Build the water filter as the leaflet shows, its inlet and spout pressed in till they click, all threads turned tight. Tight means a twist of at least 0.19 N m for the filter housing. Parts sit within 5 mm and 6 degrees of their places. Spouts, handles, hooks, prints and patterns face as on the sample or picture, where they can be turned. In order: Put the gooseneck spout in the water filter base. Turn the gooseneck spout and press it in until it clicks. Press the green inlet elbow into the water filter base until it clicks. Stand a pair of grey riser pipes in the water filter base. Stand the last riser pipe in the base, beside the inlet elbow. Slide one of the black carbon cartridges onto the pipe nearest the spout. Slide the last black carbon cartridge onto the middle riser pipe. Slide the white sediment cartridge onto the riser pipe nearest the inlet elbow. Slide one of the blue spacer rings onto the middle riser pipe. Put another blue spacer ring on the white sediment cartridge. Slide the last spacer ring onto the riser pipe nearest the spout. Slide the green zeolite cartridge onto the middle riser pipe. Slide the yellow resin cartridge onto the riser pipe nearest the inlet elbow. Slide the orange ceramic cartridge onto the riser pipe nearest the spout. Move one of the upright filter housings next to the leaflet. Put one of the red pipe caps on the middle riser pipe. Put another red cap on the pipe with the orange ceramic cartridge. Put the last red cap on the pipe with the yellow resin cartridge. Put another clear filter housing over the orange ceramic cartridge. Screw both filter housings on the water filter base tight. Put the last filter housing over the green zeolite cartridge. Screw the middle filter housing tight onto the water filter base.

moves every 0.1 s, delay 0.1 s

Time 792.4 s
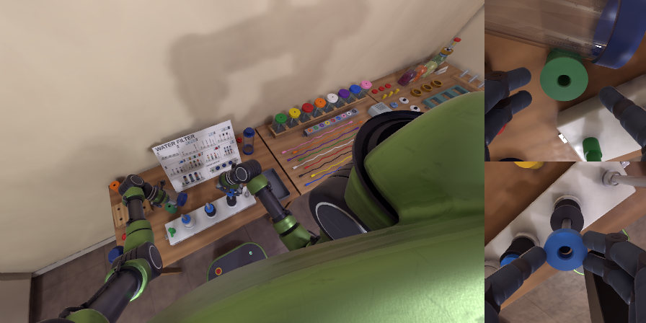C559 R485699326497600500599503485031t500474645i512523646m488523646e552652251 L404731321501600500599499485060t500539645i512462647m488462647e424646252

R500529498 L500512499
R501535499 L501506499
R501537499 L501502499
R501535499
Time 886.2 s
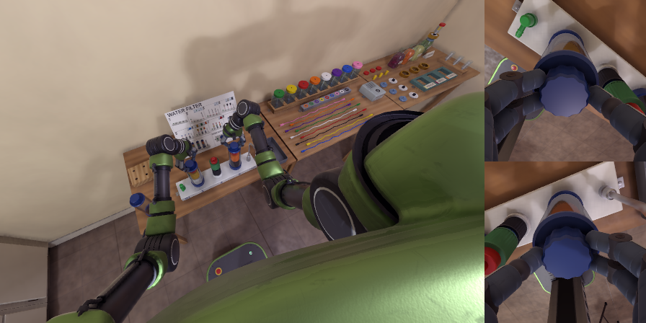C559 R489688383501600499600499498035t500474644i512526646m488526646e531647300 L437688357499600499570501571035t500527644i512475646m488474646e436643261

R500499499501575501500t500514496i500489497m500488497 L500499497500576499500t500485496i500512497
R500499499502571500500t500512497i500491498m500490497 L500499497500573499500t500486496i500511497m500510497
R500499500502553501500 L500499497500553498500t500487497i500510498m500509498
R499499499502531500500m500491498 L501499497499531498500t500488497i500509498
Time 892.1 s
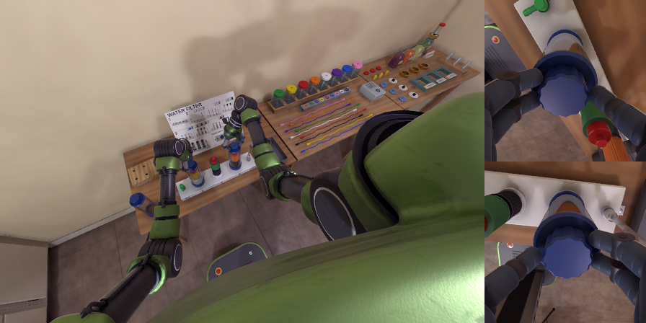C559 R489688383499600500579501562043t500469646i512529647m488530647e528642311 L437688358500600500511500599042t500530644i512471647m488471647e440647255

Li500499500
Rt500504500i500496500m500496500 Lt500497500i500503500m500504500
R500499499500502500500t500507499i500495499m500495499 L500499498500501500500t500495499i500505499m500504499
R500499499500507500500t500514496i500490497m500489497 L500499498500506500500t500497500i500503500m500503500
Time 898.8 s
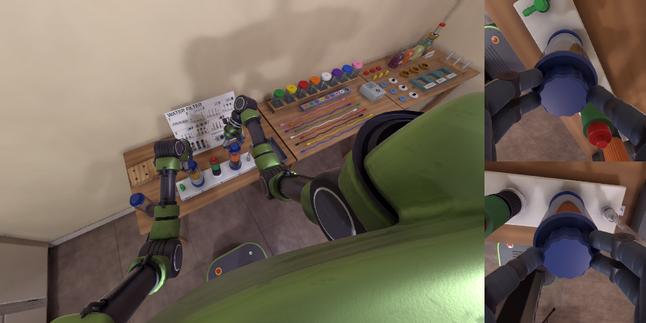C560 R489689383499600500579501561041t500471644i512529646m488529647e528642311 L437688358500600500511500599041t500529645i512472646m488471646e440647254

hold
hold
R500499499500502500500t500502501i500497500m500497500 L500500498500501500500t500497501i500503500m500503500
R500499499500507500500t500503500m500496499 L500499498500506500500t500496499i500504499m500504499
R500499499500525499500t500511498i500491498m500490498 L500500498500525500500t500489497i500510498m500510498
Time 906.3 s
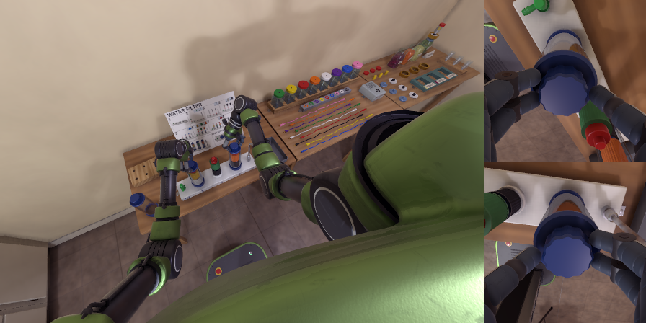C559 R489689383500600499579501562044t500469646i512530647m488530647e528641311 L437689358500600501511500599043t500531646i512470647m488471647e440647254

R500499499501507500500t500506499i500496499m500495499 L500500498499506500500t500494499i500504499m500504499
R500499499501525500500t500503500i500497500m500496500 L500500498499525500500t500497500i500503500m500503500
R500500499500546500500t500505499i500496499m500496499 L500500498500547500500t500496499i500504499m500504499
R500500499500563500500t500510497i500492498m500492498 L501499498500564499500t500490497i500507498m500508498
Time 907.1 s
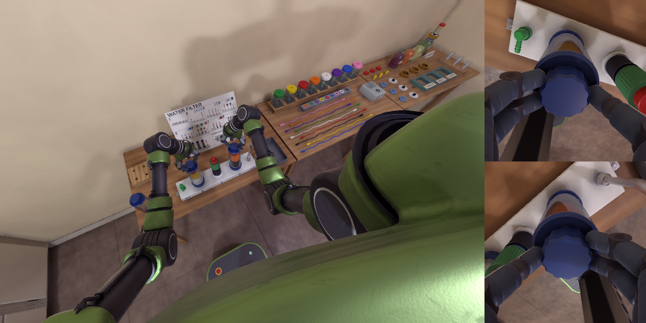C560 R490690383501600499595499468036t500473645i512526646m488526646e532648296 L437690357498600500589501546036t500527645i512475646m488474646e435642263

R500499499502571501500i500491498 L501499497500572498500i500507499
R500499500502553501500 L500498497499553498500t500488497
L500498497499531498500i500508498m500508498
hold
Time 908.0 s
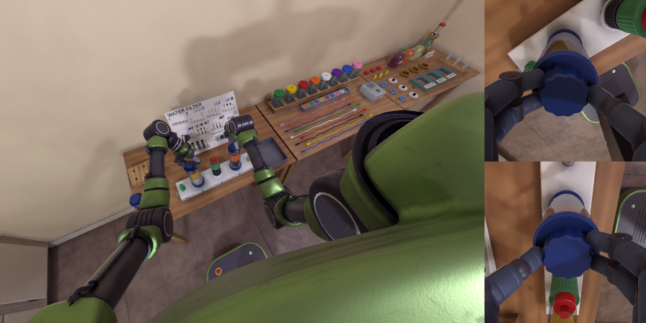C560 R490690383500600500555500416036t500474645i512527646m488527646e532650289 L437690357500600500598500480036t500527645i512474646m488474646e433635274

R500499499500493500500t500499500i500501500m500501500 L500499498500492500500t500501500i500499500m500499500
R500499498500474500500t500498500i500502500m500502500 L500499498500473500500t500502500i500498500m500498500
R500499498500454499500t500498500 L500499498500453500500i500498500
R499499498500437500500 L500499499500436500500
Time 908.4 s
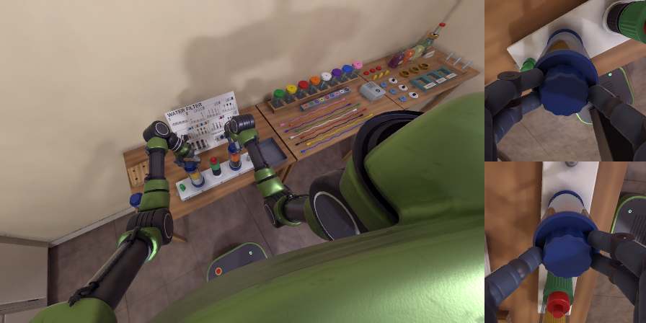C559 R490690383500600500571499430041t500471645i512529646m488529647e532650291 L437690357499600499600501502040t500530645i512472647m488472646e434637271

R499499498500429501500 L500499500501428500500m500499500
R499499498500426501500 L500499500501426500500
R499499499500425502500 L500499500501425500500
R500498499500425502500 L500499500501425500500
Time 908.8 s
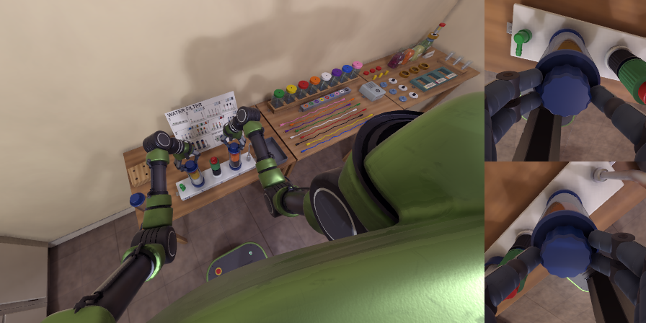C559 R489690383501600500600499499041t500470645i512529646m488529647e531647301 L437690357499600498570502572042t500530645i512472647m488471647e436644260

R499498499500428502500 L500499500502429500500
R499498498500447501500 L500498500503448500500
R499498498500469501500 L500498500503470500500t500499499
Li500499500
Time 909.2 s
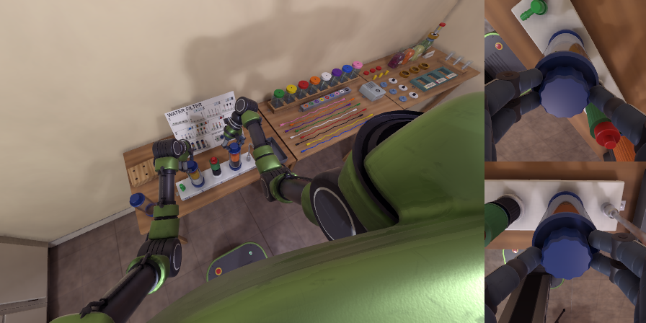C560 R489690383500600500581500559041t500471645i512529646m488529647e529642310 L437690358500600500514500599041t500530645i512472647m488471647e440647254

Rt500499500 Lt500501500
R500499498 L500499498500499500500
Lt500501501
Rt500503500i500497500m500496500 Lt500497501i500503500m500504500
R500499499500502500500t500505499i500496499m500496499 L500500498500502500500t500498500m500502500
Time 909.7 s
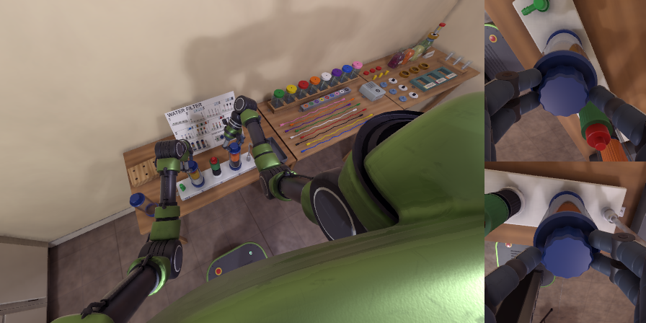C559 R489690383499600500579501562042t500470645i512529646m488529647e528642311 L437689358500600500511500599042t500530645i512471647m488471647e440647254

R500499499500506500500t500503500i500497500m500497500 L500500498500506500500t500490497i500508498m500508498
R500499499500525500500t500505499i500496499m500496499 L500500498499525500500t500484495i500513497m500513497
R500500499500546499500t500511497i500491498m500490498 L501500498499546500500t500484495m500513497
R500500499500564500500t500517494i500488496m500486496 L501499498500563500500i500513497m500513497
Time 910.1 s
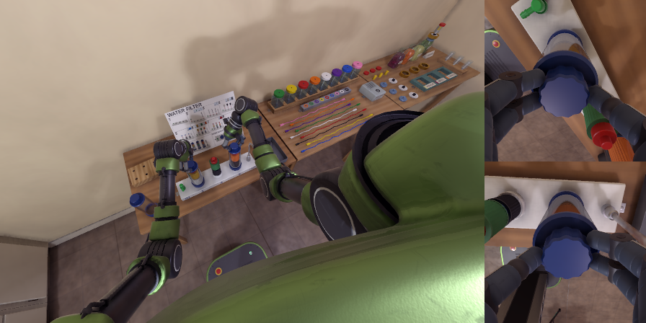C560 R489690383500600500589500545037t500473645i512526646m488527646e530643308 L437690357499600499530501595035t500527644i512475646m488474646e439646255

R499499499500572500500t500515495i500489497m500488497 L501499498500572499500i500511497m500512497
R500499499501575501500 L501499498501575499500t500486496i500510497m500511497
R500499499501575501500t500513496i500490498 L501499498500576499500t500487497i500509498m500509498
R500499499501575501500 L501499497500577499500t500488497i500508498
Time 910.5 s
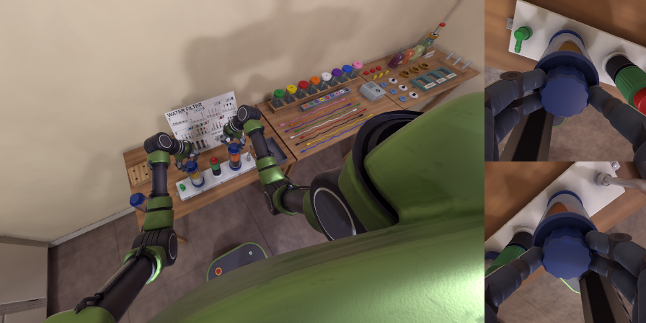C560 R490690383501600499595499468035t500473644i512526646m488526646e532648296 L437690357498600500588502547035t500527644i512475646m488474646e435642264

R500499499501571500500t500513497 L501499497500573498500t500489497m500508498
R499499500502553500500i500491498m500490498 L500499497500554498500t500489498i500507498
Rt500513497 Lt500490498m500508498
R499498499t500512497i500491498
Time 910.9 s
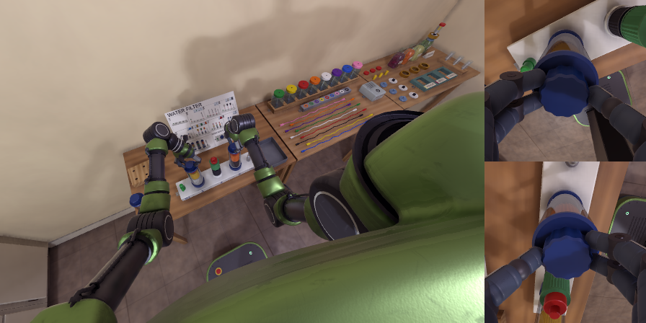C560 R490690383500600500558500418035t500474645i512526646m488527647e532650290 L437690357500600501599500484036t500527645i512474646m488474646e433635273

R499498499501504500500t500510497i500491498
Rt500509498i500492499m500491498 Lm500507498
Lt500491498
Rt500506499i500494499m500493499 Lt500493499i500506499m500506499
R500499499500498500500t500502499i500498499m500498499 L500499498500498500500t500498500i500502500m500502500
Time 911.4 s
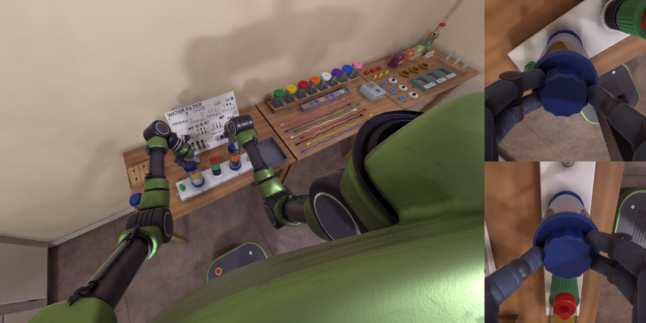C560 R489690383500600500555500416036t500474645i512527647m488527647e532650290 L437690357500600500598500481036t500527645i512474646m488474646e433635274

R500499498500493500500t500499500i500501500m500501500 L500499498500492500500t500501500i500499500m500499500
R500499498500474500500t500498500i500502500m500502500 L500499498500474500500t500502500i500498500m500498500
R499499498500453500500t500498500i500502500m500502500 L500499498500453500500t500502500
R499499498500437500500 L500499499500436500500
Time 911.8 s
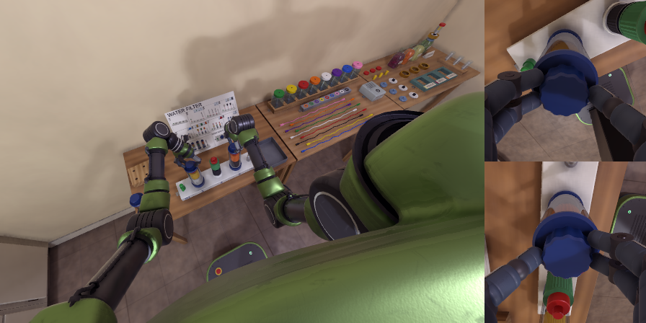C560 R490690383501600500571499429041t500471645i512529647m488529647e532650291 L437690357500600500600500501041t500530645i512472647m488472647e434637271

R499499498500429501500 L500499500500428500500
R499498498500426501500 L500499500501426500500
R500498499500425502500 L500499500501425500500
R500498499500424502500 L500499500501425500500t500500499
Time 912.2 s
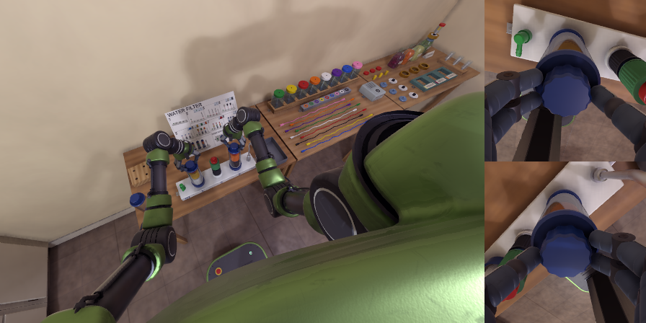C559 R489690383501600500600499499042t500470645i512529647m488530647e531647301 L437690357499600499570502572042t500531645i512472647m488471647e436644260

R500498499500428502500 L500498500502429500500t500499499
R499498498500447501500 L500498500502448499500
R499498498499469501500 L500498500503470500500
Li500499500m500499500
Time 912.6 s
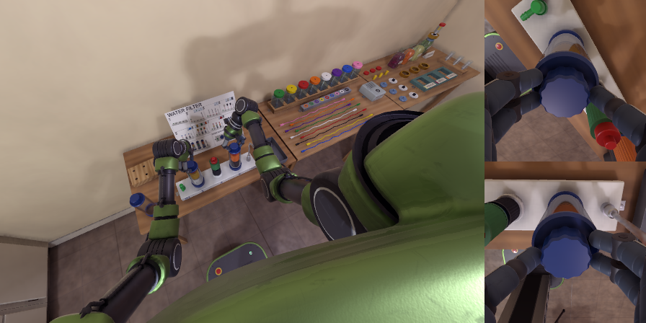C560 R489690383500600500581500559042t500470645i512529647m488530647e529642310 L437690358500600499514501599041t500530644i512472647m488471647e440647255

L500499498501496500500t500500501
Rt500499500
Li500499500
Rt500503501i500496500m500496500 L500500499t500497500i500503500m500504500
R500499499500502500500t500505499i500496499m500496499 L500500499500501500500t500495499i500504499m500504499
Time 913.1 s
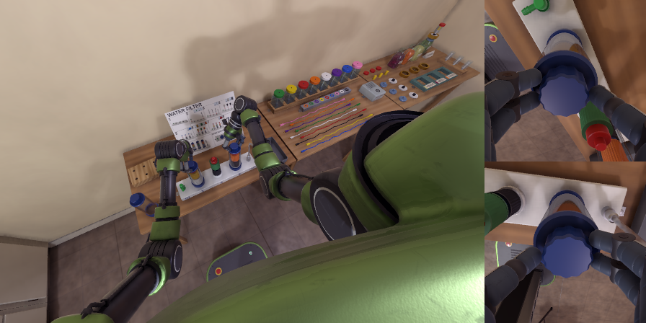C559 R489690383499600499578501562042t500470645i512529647m488529647e528642311 L437690358500600500511500599041t500530645i512471647m488471647e440647254

R500499499501507500500t500502500i500497500m500497500 L500499499500506500500t500497500i500503500m500503500
R500500499501526500500t500504499i500496499m500496499 L500499498499525500500t500494499i500504499m500505499
R499500499501547499500t500510497i500491498m500491498 L501499498499547500500t500487496i500510497m500511497
R499500499500563500500t500516495i500488497m500487496 L501500498500564500500t500481494i500515496m500515496
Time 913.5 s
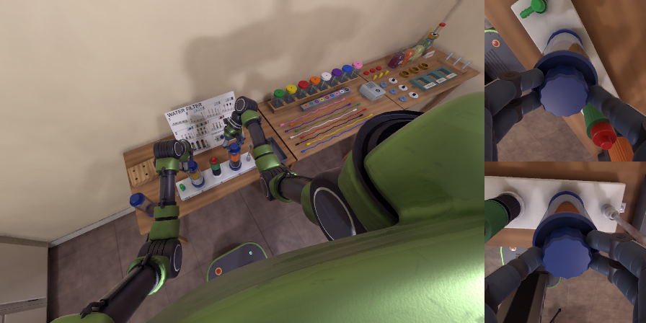C560 R489690383500600500590500544037t500472645i512526646m488527646e530643308 L437690357500600499530501595037t500528645i512474646m488474646e439646255

R499499499500571500500m500488497 L501500498501572500500t500483495i500511497m500512497
R500499499500574501500m500488497 L501499498501575499500t500484495
R500499499501575501500t500514496 L501499497500576499500t500486496i500509498m500510498
R500499499501575501500t500513497m500489498 L500499497500576498500t500487496i500508498m500509498
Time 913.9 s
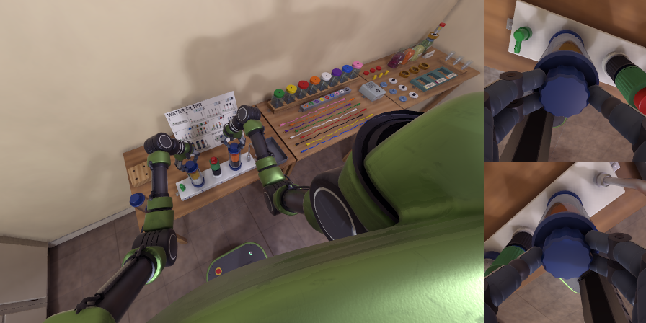C559 R490690383501600499595499468035t500473644i512526646m488526646e532648296 L437690357498600500588502547035t500527645i512475646m488474646e435642264

R500499499501572501500i500490498 L500499497500572498500t500488497
R500499499502553501500i500491498m500490498 L500499497500554498500m500508498
Rt500512497 Lt500489497i500507498
R499499499t500511497i500492498m500491497
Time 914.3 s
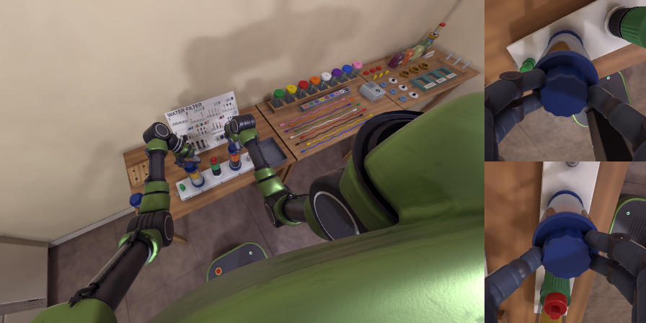C560 R490690383500600500558500418035t500473645i512526646m488526647e532650290 L437690357500600501599500485036t500527645i512474646m488474646e433635274

Rt500510498m500492498
Rt500509498i500493498
hold
R499499499500500500500t500507499i500495499m500494499 Lt500492498i500506499m500506499
R499499499500498500500t500502500i500498500m500498500 L500499498500498500500t500497500i500502500m500502500
R499499499500494500500t500499500i500501500m500501500 L500499498500493500500t500501500i500499500m500499500
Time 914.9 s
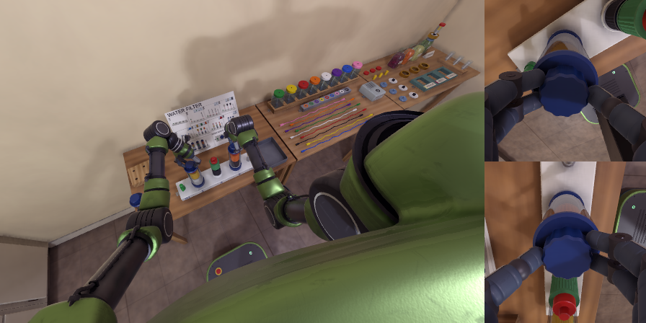C560 R490690383500600500555500416036t500473645i512527646m488527647e532650290 L437690357500600501598500481036t500527645i512474646m488474646e433635274

R500499498500479500500t500498500i500502500m500502500 L500499498500477500500t500502500i500498500m500498500
R500499498500462500500t500498500 L500499498500459500500
R500499498500448500500 L500499499500445500500
R499499498500442500500t500499500 L500499499500438500500
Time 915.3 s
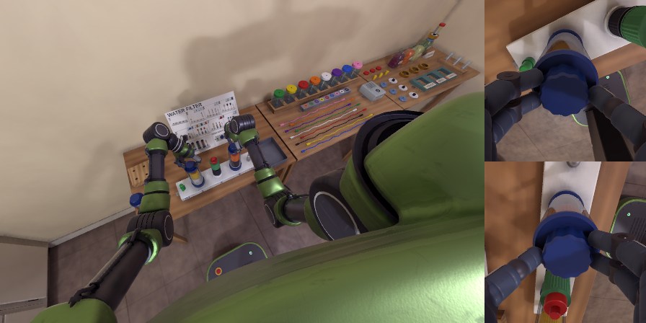C559 R490690383500600500573500432041t500471645i512529647m488529647e532650292 L437690357499600500600501507041t500530645i512472646m488472647e434639269

R499499498500439501500 L500499500500436499500
R499498499500439501500 L500499500501435500500
R499498499500439501500 L499499500501435500500
R500498499500442501500 L500499500501438500500
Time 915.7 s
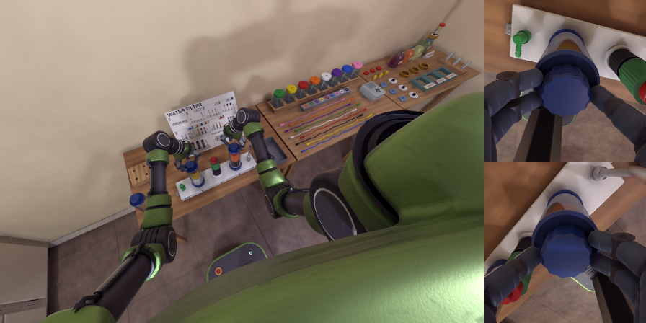C559 R489690383501600500600499490042t500470645i512529646m488529647e531647301 L437690358499600499572501569041t500530645i512472646m488472647e437644259

R500499499500457501500 L500498499502455499500
R499499498500475501500t500499500i500501500m500501500 L501498499502474500500
hold
R500499498 L500499499i500499500m500499500
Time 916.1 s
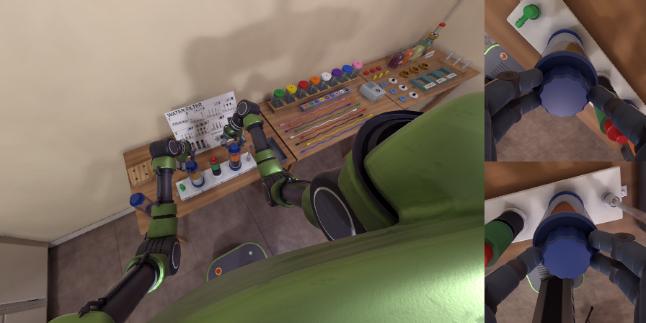C560 R489690383500600500594500534042t500470645i512529646m488530647e530644306 L437690357500600500533500594041t500530645i512472646m488471647e439646255

hold
hold
R500499499500502500500t500504500i500496500m500495500 L500500499500502500500t500497500i500504500m500504500
R500499499500506500500i500495500 L500499498500506500500t500496500m500505500
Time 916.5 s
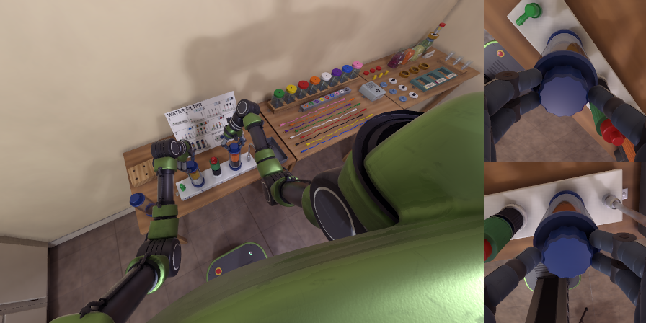C559 R489690383499600500594501535042t500470645i512529646m488529647e530644306 L437690358499600500532500595041t500529645i512472646m488471647e439646255

R500499499500521500500t500504500m500495500 L500499498500522500500i500504500
R500499499500538500500i500498499m500497499 L500499498500540500500t500497499m500503499
R499500499500552500500t500512497i500492498m500490497 L500500498500555500500t500488497i500509498m500509498
R499499499500558500500t500520493i500486496m500484495 L501500498500562499500t500479493i500515496m500515496
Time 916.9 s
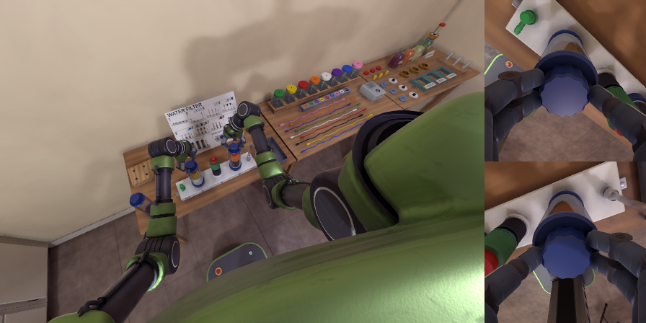C559 R489690383500600500600500504037t500472645i512527646m488527647e531646301 L437690357499600500561501579037t500528645i512474647m488474646e437645258

R499499499501560500500t500522492i500484496m500483495 L501499498500565499500t500478492i500516495m500516495
R500499499501561500500t500522492i500483495m500482495 L501499498500566499500t500477492i500517495m500517495
R500499499501562500500 L500499497500566499500
R500498499501559500500 L500499497500563499500
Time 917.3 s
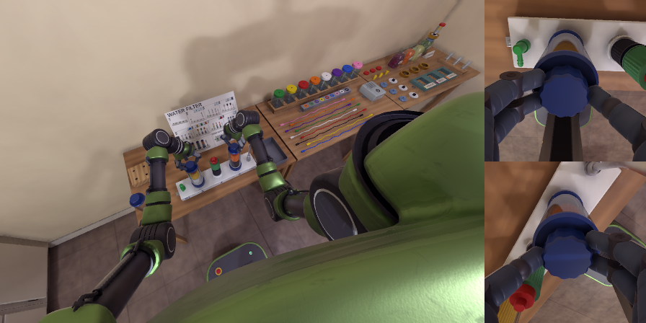C560 R490690383501600499582499443035t500474645i512526646m488526646e532650293 L437690357499600500598501522035t500527645i512475646m488475646e434639268

R500498499501544501500 L500498497500546499500
L500498498500528499500
Rt500520493i500486496 Lm500514496
Lt500479493
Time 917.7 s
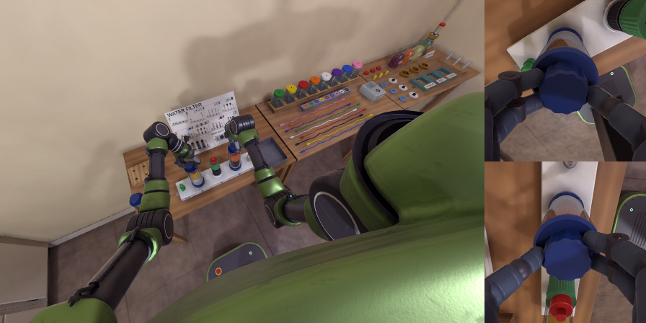C559 R490690384500600500557500418034t500474645i512524646m488527647e532650290 L437690356500600500599500483034t500526644i512473647m488476646e433635274

Rt500519494i500489497
Lt500481493m500513496
Rt500514496i500492498m500486497 Lt500485495i500514496m500510497
R497498497t500505499i500497499m500495499 L500498501t500495499i500505499m500503499
R497496497t500499500i500501500m500501500 L500496501t500501500i500499500m500499500
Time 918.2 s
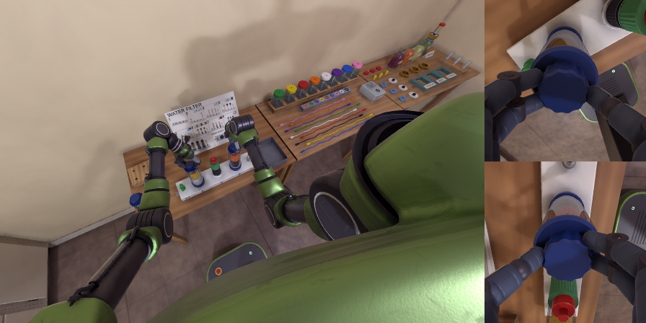C559 R490690384500600500556500417035t500474645i512524646m488528647e532650290 L437690356500600499598500482035t500526644i512472647m488476646e433635274

R497488497t500498500i500502500m500502500 L500487501t500502500i500498500m500498500
R498479497500500500500t500497500i500503500m500503500 L499478501501500500500t500503500i500497500m500497500
R501473499501495500500t500496500i500503500m500504500 L496471498502494500500t500504500i500496500m500497500
R506471501502489500500t500493500i500508499m500506499 L490471494503487500500t500507500i500495500m500492500
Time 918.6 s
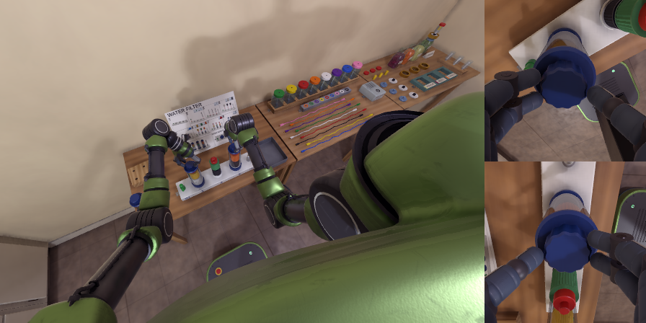C560 R490686383499600501556501417042t500470645i512528646m488531647e532650290 L437685357500600500598500482042t500530645i512469647m488472646e433635274

R517468507501487499500i500507500m500504500 L480475487502481499500m500493500
R527465512500487499500 L469480480501478499500t500504501
R530466514499491499500m500501500 L458485473500476499500t500502501
R527472513499494500500 L449492467498476499500
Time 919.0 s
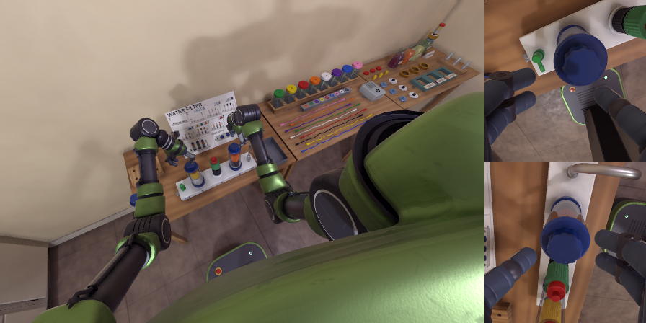C559 R496676387500600501566501425053t500465645i512534646m488535647e533649295 L429678353501600502600499503053t500535645i512465647m488466646e430639268

R518482508 L443497463498475500500
L441500460498476500500
Rt500499501 L441502460498475500500
L443504460498475500500
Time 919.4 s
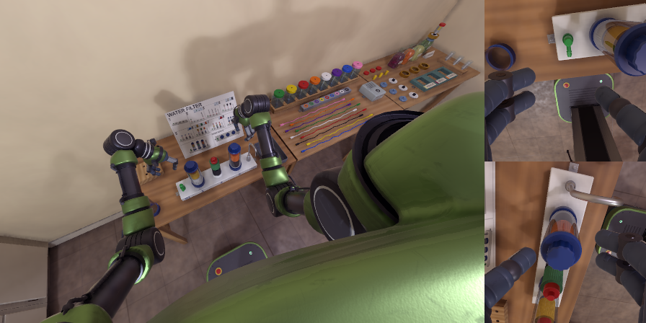C559 R501671389500600501568501427053t500464645i512535646m488535647e534648298 L411678341501600500595499530053t500536646i512465647m488465646e426643258

L444506462499475501500
R500499499 L446507463500475501500
L447509464500475501500
L450511465500476501500
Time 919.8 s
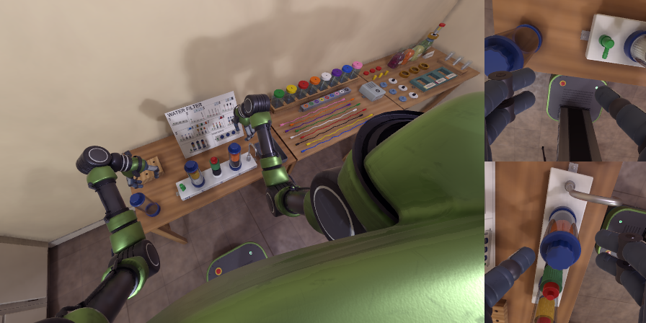C559 R501671389500600501568501427054t500464646i512535646m488535647e534648298 L393680331501600500584499555053t500536646i512465647m488465646e423646250

L455514468500476501500
L461518472500478501500
L472519479500481501500
L481518486500486501500
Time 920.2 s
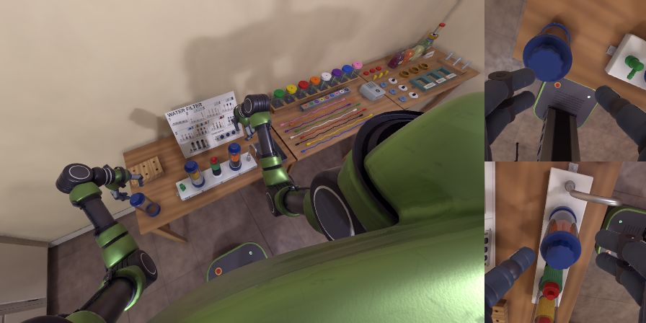C559 R501671389500600501568501427054t500464646i512535646m488535647e534648298 L380685322500600500568500573053t500536646i512465647m488465646e422648244

L491513492500491501500
hold
hold
hold
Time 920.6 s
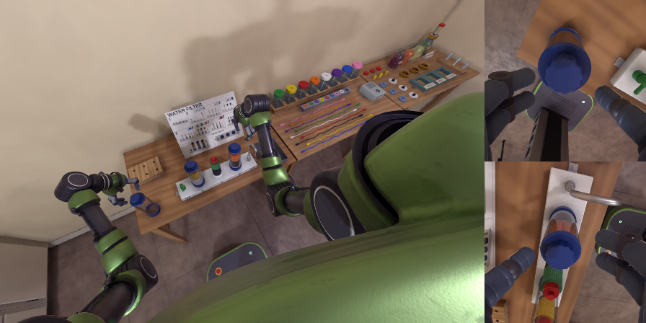C559 R501671389500600501568501427054t500464646i512535646m488535647e534648298 L377689320500600500562500579053t500536646i512465647m488465646e422649242

L500500499500500500500
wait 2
L501508499
L502518500
L502525499
